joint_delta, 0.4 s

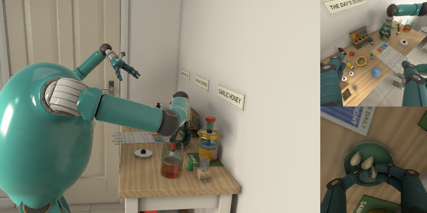R joints 76 33 -53 77 -114 94 -137, 555 -95 7, 9 1 -100, 98 16 9, 6, tips 0 -12 129, 12 10 130, -12 11 131. L joints 36 73 17 105 -69 89 -118, 441 320 291, 39 -67 -63, -88 -47 -5, 126, tips 0 75 145, 12 -74 147, -12 -74 147. Torso joints 476. Base. Camera -82 -1032 466, 47 85 -23, 88 -47 4

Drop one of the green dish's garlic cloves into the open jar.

R510515509525511516516494t500505498i500496499m500495498 L500500500500500500500500
